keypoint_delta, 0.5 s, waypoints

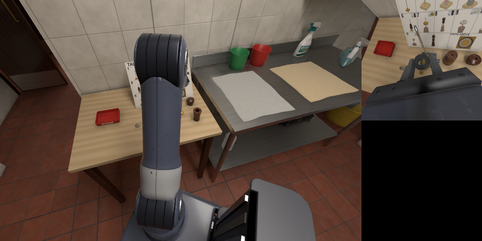R -106 524 672, -45 70 55, 77 0 63, 38. Camera 745, 0 75 66, 100 0 0

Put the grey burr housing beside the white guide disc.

R512645477508500506493500494
